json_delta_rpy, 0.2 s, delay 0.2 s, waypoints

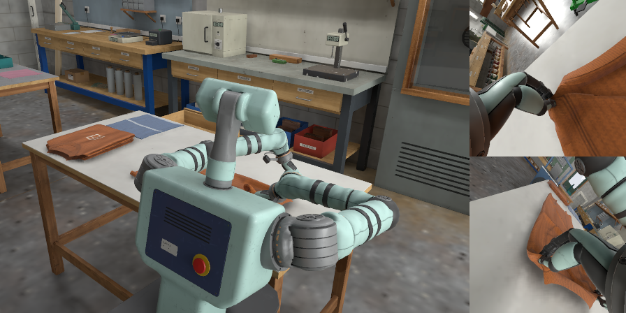R 447 120 843, 3 15 -99, 18 97 15, 0, tips 15 35 103, 19 46 105, 8 46 105. L 666 125 843, -3 15 -99, -20 97 15, 0, tips 14 -36 102, 17 -48 105, 4 -49 104. Base. Camera -557 -521 1575, 73 55 -40, 61 -79 3

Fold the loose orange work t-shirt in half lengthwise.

{"right": {"position": {"x": 0.9, "y": 7.0, "z": 30.0}, "rotation": {"roll": -2.2, "pitch": 0.6, "yaw": 1.0}, "thumb": {"thumb_x": 2.8, "thumb_y": 31.5, "thumb_z": -19.5}, "index": {"index_x": -3.0, "index_y": -21.9, "index_z": -12.5}, "middle": {"middle_x": -3.3, "middle_y": -11.5, "middle_z": -6.0}}, "left": {"position": {"x": 0.9, "y": 7.0, "z": 30.0}, "rotation": {"roll": -1.9, "pitch": -0.5, "yaw": -1.0}, "thumb": {"thumb_x": 4.6, "thumb_y": -29.9, "thumb_z": -19.0}, "index": {"index_x": -0.8, "index_y": 23.1, "index_z": -12.2}, "middle": {"middle_x": -0.4, "middle_y": 10.1, "middle_z": -5.3}}, "base": {"forward": -0.2, "left": -0.1, "turn_left": 0.0}}
